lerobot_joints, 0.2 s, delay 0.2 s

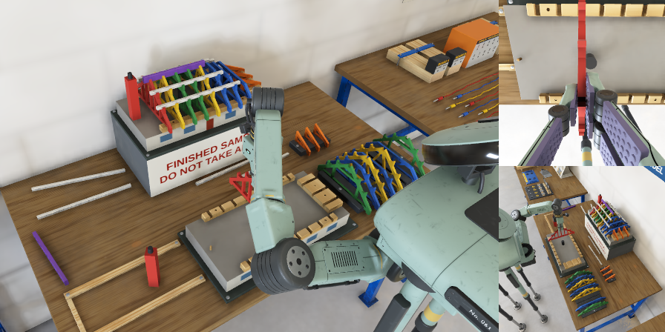R joints -88 111 58 111 57 110 -34, 557 163 253, 0 -1 -100, -1 -100 1, 7. Torso joints 615. Base. Camera -60 701 1062, 57 -46 -68, -58 -81 7
{"j1.pos": -87.9, "j2.pos": 110.7, "j3.pos": 57.8, "j4.pos": 110.7, "j5.pos": 57.1, "j6.pos": 109.8, "j7.pos": -34.5, "grip.pos": 6, "t1.pos": 615.2, "forward.pos": 0.0, "left.pos": 0.0, "turn_left.pos": 0.0}

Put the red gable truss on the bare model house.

{"j1.pos": -94.9, "j2.pos": 109.0, "j3.pos": 64.6, "j4.pos": 108.1, "j5.pos": 63.1, "j6.pos": 106.6, "j7.pos": -21.2, "grip.pos": 0, "t1.pos": 615.8, "forward.pos": 0.1, "left.pos": 0.0, "turn_left.pos": 0.0}
